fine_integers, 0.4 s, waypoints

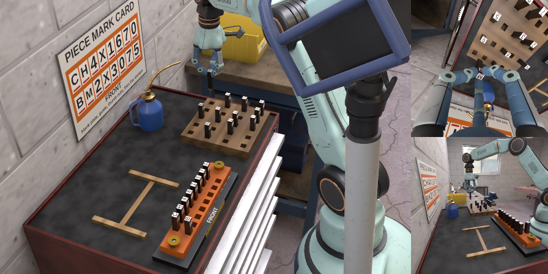R 450 -306 161, 0 0 -100, -1 100 0, 11, tips 0 -12 146, 13 6 146, -13 6 146. Base. Camera -55 838 933, 32 -70 -64, -92 -40 -2
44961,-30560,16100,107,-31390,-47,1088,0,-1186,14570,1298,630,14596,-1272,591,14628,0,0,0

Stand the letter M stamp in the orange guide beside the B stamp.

40344,-16853,17569,242,-31350,-126,0,0,-763,14365,558,323,14250,-494,274,14254,1,4,0
